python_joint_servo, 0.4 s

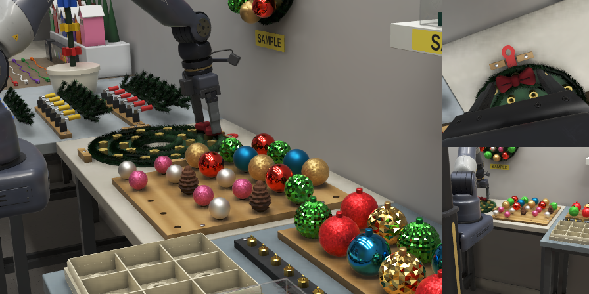R joints -21 54 72 -4 47 24, 582 192 29, 12 0 -99, -1 -100 0, 91. Torso joints 474. Base. Camera -32 -1342 423, 37 89 -26, 92 -40 -4
arm.servo_j([-0.370, 0.941, 1.265, -0.061, 0.821, 0.417])
arm.gripper.move(0.091)
torso.move(0.474)
base.move(0.000, 0.000, 0.000)

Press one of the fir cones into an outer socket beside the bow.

arm.servo_j([-0.315, 0.800, 1.357, -0.041, 0.876, 0.276])
